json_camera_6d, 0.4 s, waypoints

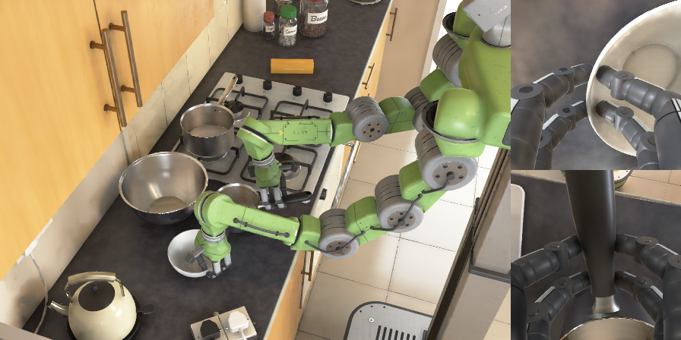R 65 86 1666, 26 72 64, -13 68 -72, 21, tips 18 -16 145, 18 20 145, -18 22 145, -18 -11 146. L -117 261 1561, -8 67 74, -71 -56 43, 0, tips 18 7 145, 18 -8 147, -18 -8 147, -18 8 147. Camera 1316, 0 -73 -69
{"right": {"position": [0.065, 0.086, 1.666], "rotation": [0.956, -0.103, -0.275, -0.133, 0.683, -0.718], "gripper": 0.021, "thumb": [0.018, -0.016, 0.145], "index": [0.018, 0.020, 0.145], "middle": [-0.018, 0.022, 0.145], "ring": [-0.018, -0.011, 0.146]}, "left": {"position": [-0.117, 0.261, 1.561], "rotation": [-0.696, 0.493, -0.522, -0.713, -0.556, 0.427], "gripper": 0.000, "thumb": [0.018, 0.007, 0.145], "index": [0.018, -0.008, 0.147], "middle": [-0.018, -0.008, 0.147], "ring": [-0.018, 0.008, 0.147]}}

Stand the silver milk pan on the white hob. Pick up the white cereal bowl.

{"right": {"position": [0.088, 0.003, 1.702], "rotation": [0.965, -0.236, -0.113, 0.082, 0.685, -0.724], "gripper": 0.006, "thumb": [0.018, 0.009, 0.131], "index": [0.018, -0.020, 0.123], "middle": [-0.018, -0.017, 0.124], "ring": [-0.018, 0.027, 0.118]}, "left": {"position": [-0.117, 0.260, 1.561], "rotation": [-0.697, 0.492, -0.523, -0.712, -0.561, 0.422], "gripper": 0.000, "thumb": [0.018, -0.021, 0.127], "index": [0.018, 0.032, 0.116], "middle": [-0.018, 0.033, 0.116], "ring": [-0.018, -0.032, 0.115]}}
